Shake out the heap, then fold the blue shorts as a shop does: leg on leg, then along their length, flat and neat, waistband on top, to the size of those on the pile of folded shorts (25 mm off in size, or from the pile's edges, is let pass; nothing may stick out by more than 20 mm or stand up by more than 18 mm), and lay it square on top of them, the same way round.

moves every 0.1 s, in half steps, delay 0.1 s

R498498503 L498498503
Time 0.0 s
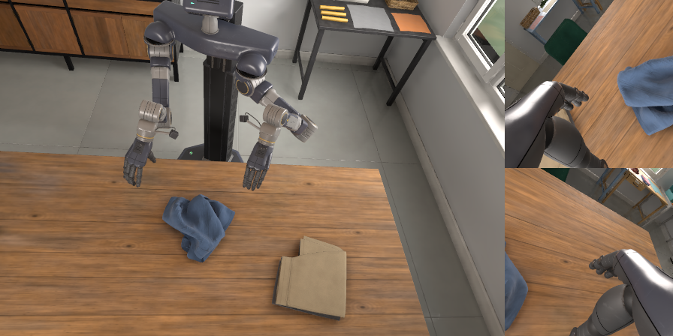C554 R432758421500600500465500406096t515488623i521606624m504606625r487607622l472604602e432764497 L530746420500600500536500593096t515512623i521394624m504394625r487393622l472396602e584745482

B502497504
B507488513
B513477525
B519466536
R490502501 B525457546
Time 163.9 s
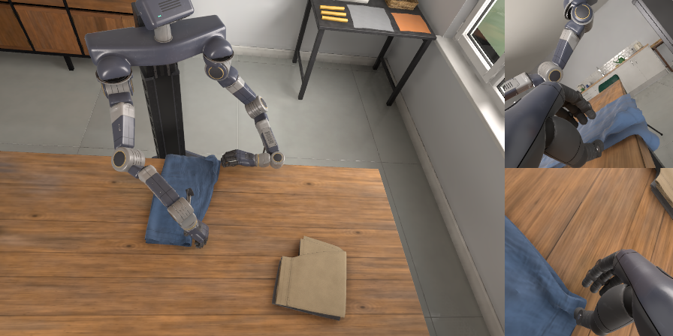C554 R479807382465594502594535495031t515524624i521570625m504570625r488570622l472572609e414754430 L508807476426567498567574502031t515477624i521430625m504430625r487430622l472427609e539780544

R510458503497510477500 L519458499501488491500e525474524
R508454502497512477500 L518456501502482485500e519478534
R507450504498512480500 L515454502503480483500e511484537
R507450504498512480500e476504498 L512454500503480483500
R507450504498514480500 L511456497503480483500
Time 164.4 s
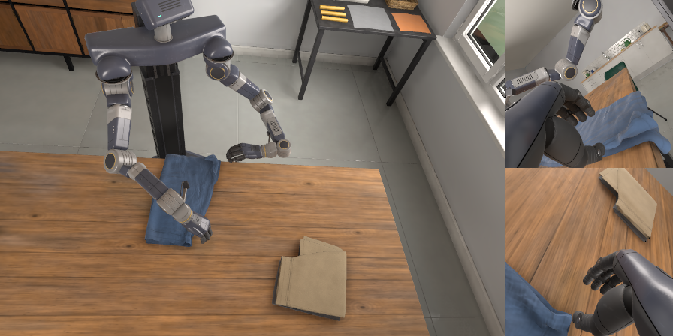C554 R483795382486599501598514485040t515519624i521574625m504574626r488574622l472577609e406758431 L514796476434574490573567512040t515481624i522426625m504426625r487425622l472424609e544775552

R507450504498514480500 L511460497503480483500
R509452505496512484500 L508464498505478484500
R510454506495512488500 L506466497506478485500
R510454506497512489500 L505468491507478488500
R511452504497512489500 L504470489507478488500
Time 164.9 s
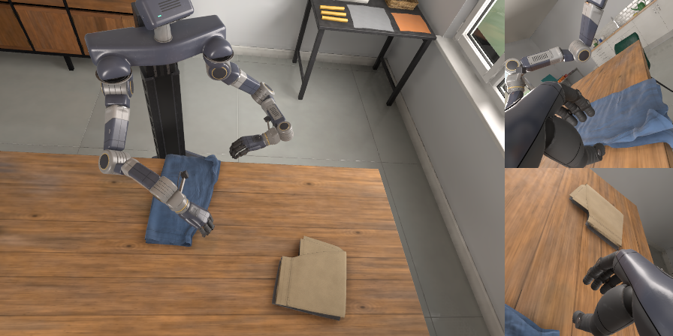C554 R487782383503600498596497472040t515519624i521574625m504574626r488575622l472577609e401760431 L518786474449584482579554530040t515481624i522426625m504426625r487425622l472424609e545771560

R511454504496512491500 L502472485507478488500
R510454506496512491500 L500472484507478488500
R512454507496512491500 L499474481507478488500
R512454507496512491500 L498476480508478486500
R511456509496510491500 L495478476508478486500
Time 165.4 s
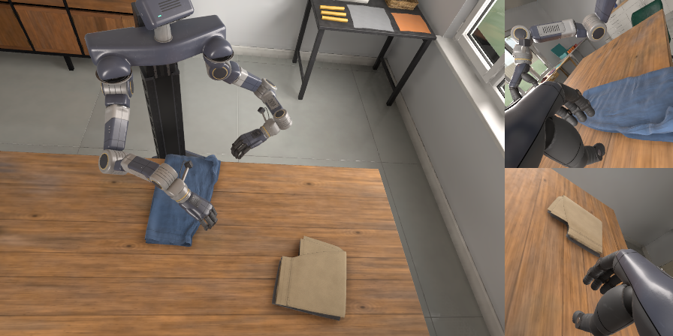C554 R490770384511599494591487462040t515519624i521574625m504574626r488575622l472577609e402759430 L519779470464591479576542550040t515481624i521426625m504426625r487425622l472424609e548767562

R511456509494510490500 L493480475507478488500
R510460506496510491500e500490496 L493482475506480490500
R509464505498510492500 L492484477506482490500
R506472506497508494500 L494490483505486491500
R506480506499506495500 L495494488503490495500
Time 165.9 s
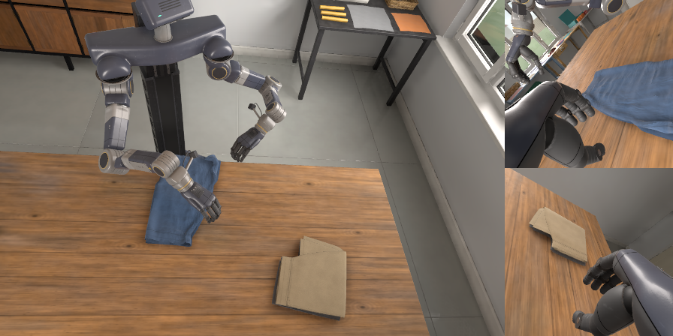C554 R494758385519598489586478453040t515519624i521574625m504574626r488575622l472577609e403757429 L519774463478596480569529567040t515481624i521426625m504426625r487425622l472424609e553760560

L496496495
R499496502 L496498500
hold
hold
L494504503503502495500t500504500i500496500m500496500r500496500l500496500
L488510505505504491500t500512500i500488500m500488500r500488500l500487500
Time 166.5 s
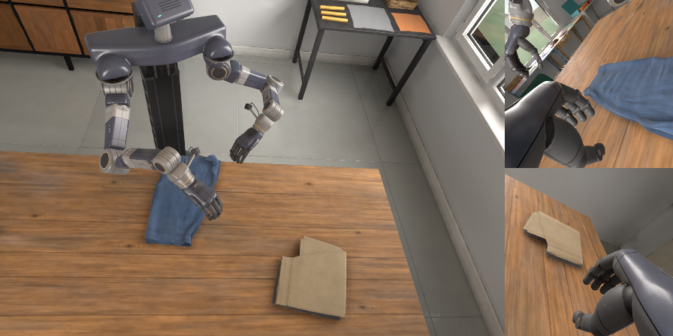C554 R495756386521597488584476451040t515519624i521574625m504574626r488575622l472577609e403756429 L518774461481596481566527570040t515481624i521426625m504426625r487425622l472424609e554759559

L480514507508508491500t500520500i499480500m500480500r500482500l500482497
L474518508511510488500t501524500i499475500m500475500r500480500l500480494
R497498501 L469522510513512485500t501521498i500480499m500479500r500481500l500485493
L463526511514514483500
L463526513513514482500i500496499r500492500
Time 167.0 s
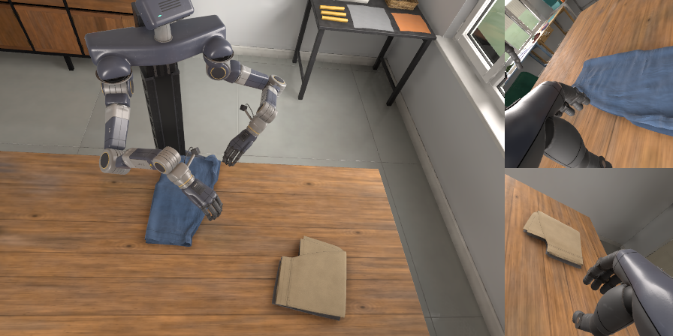C554 R495756386521597488584476451040t515519624i521574625m504574626r488575622l472577609e403756429 L513778463491599491574513566093t515507625i521398625m504399626r487402622l472401605e557755554

L462526515514514483500r500496499
L459524516514514483500e514472455
L458524517513514482500e511472453
L455524522512512484500r500499500e507478456
L449522528509510484500
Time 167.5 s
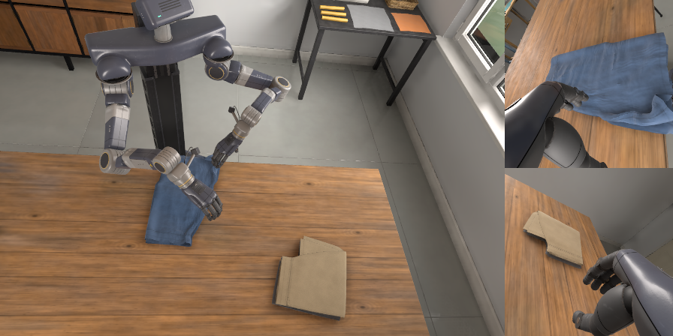C554 R495756386521597488584476451040t515519624i521574625m504574626r488575622l472577609e403756429 L504786468507600504582492556096t515512623i521394624m504394625r487394621l472397603e560748543

L445520535509510484500
L446520542509510484500
L448520546509510484500
L451522545509512484500
L459524539509512484500
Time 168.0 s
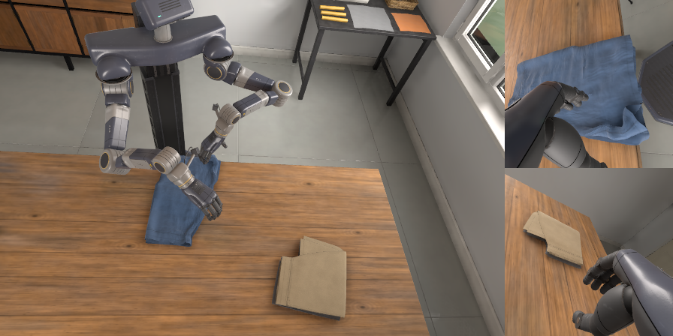C554 R495756386521597488584476451040t515519624i521574625m504574626r488575622l472577609e403757429 L490792478523597512585474546096t515512623i521394624m504394625r487393621l472397603e560745531

L470528531508510486500
L485534522506506490500e491500472
L496540514503504495500e495504493
L502546508501502498500e498514508
L504548505e498522515
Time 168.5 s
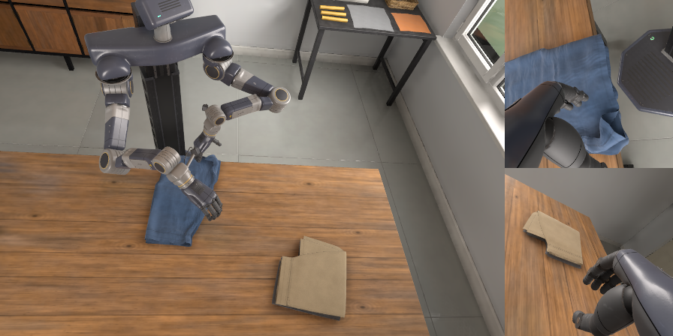C554 R495756386521597488584476451040t515519624i521574625m504574626r488575622l472577609e403756429 L485801485535592515584462538096t515512623i521394624m504394625r487393621l472397603e558745521

L502540504
L502528504
L502514501
hold
hold
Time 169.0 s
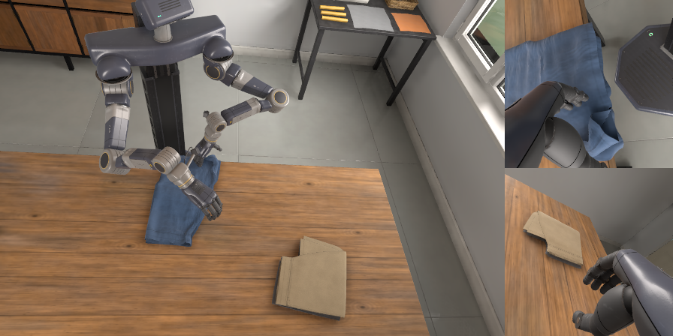C554 R495756386521597488584476451040t515519624i521574625m504574626r488575622l472577609e403756429 L486810486535592515585462537096t515512623i521394624m504394625r487393621l472397603e557749524

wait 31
L504500505
L512500507
L522498510
L527498513
L530500515499500502500
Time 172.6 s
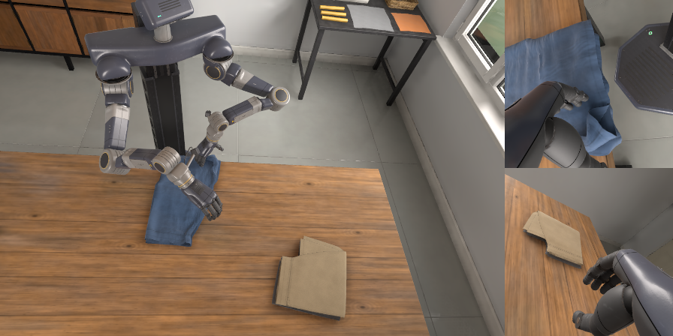C554 R495756386521597488584476451040t515519624i521574625m504574626r488575622l472577609e403756429 L489810487535592515585462537096t515512623i521394624m504394625r487393621l472397603e559748528

L535500515
L538498515
L537500512
L537500512
L538500510
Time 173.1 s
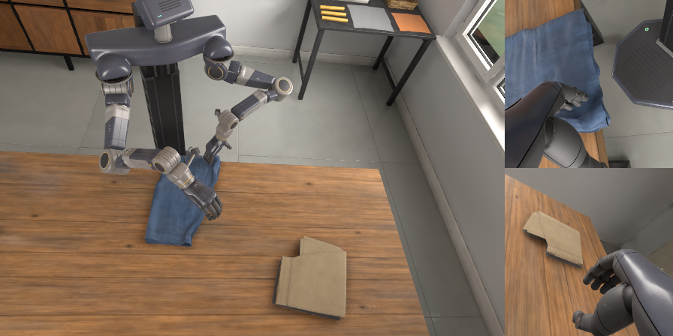C554 R495756386521597488584476451040t515519624i521574625m504574626r488575622l472577609e403756429 L498810490534593515585463538096t515512623i521394624m504394625r487393621l472397603e561745541

L537500512
L537500512
L537500512
L538500510e502480533
L538500510
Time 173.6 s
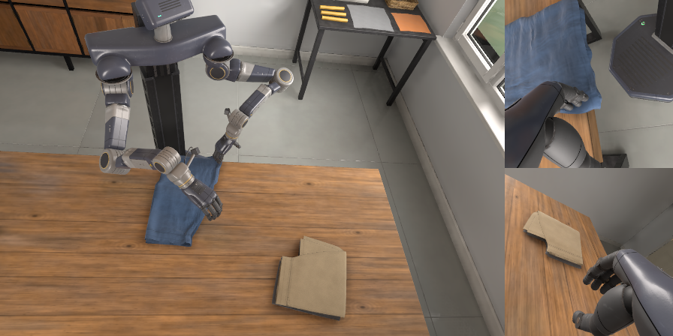C554 R495756386521597488584476451040t515519624i521574625m504574626r488575622l472577609e403756429 L509810493534593515585463538096t515512623i521394624m504394625r487393621l472397603e562741552

L537500512
L535498511
L533492510
L534482508
L531474506
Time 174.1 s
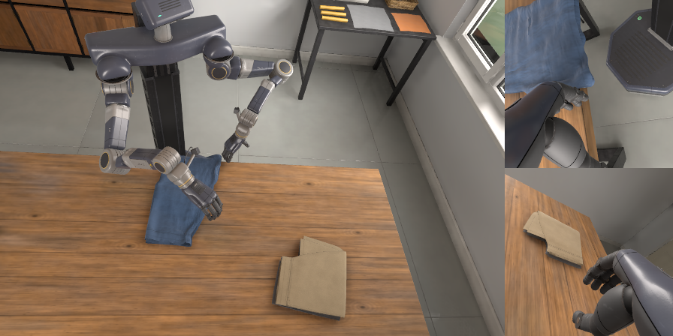C554 R495756386521597488584476451040t515519624i521574625m504574626r488575622l472577609e403756429 L519810496534593515585463538096t515512623i521394624m504394625r487393621l472397603e561737561

L524470502
L521468500
L516468496
L513466494
L511464493e503478490
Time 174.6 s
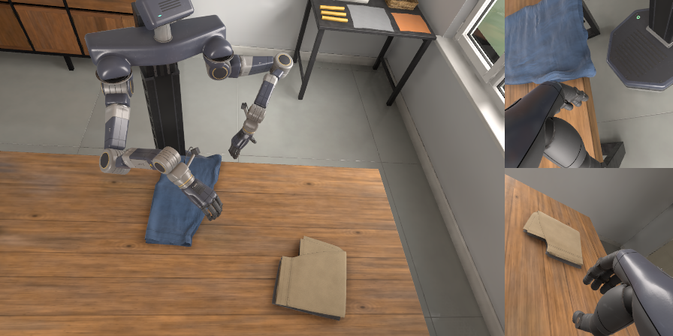C554 R495756386521597488584476451040t515519624i521574625m504574626r488575622l472577609e403756429 L527802496534593515585463538096t515512623i521394624m504394625r487393621l472397603e561732565

L509462492e505474491
L505464491
L502466489
L499472490
L499480495
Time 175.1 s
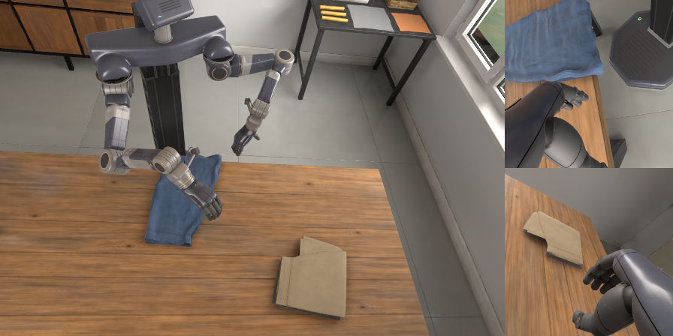C554 R495756386521597488584476451040t515519624i521574625m504574626r488575622l472577609e403757429 L529792493534593515585463537096t515512623i521394624m504394625r487393621l472397603e562726564

L498490496
L498496499
hold
hold
hold
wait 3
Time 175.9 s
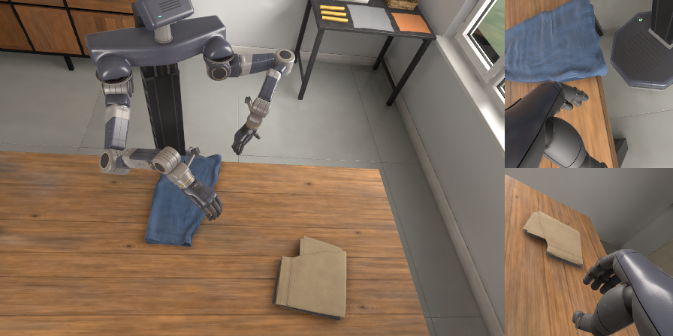C554 R495756386521597488584476451040t515519624i521574625m504574626r488575622l472577609e403757429 L529790492534593515585463538096t515512623i521394624m504394625r487393621l472397603e562725563

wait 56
L491500492500504500500
L483500481500506500500
L475500472500510500500
L467502465500514500500
L460504461500518500500e507504428
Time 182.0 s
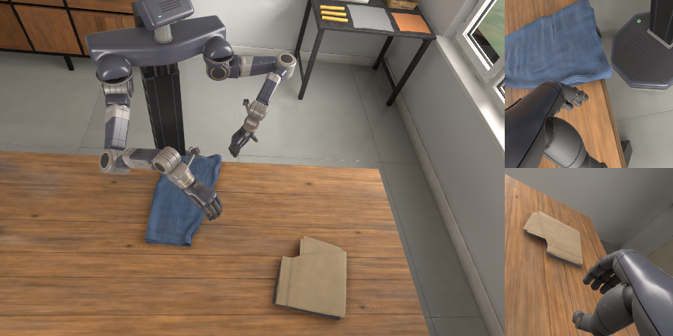C554 R495756386521597488584476451040t515519624i521574625m504574626r488575622l472577609e403757429 L525790487535593513587463532096t515512623i521394624m504394625r487393621l472397603e563726557

L456506461500520500500e504498424
L454510464500520500500
L453512469498520499500
L454512476498518499500
L454514480500514500500
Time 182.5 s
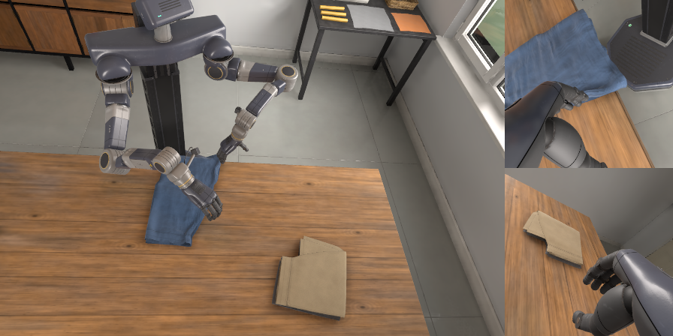C554 R495756386521597488584476451040t515519624i521574625m504574626r488575622l472577609e403756429 L514793477537593506591462515096t515512623i521394624m504394625r487393621l472397603e564727538

L447520483
L442526488e489514447
L447530495e488514456
L459536499e490520469
L475540499e492524482
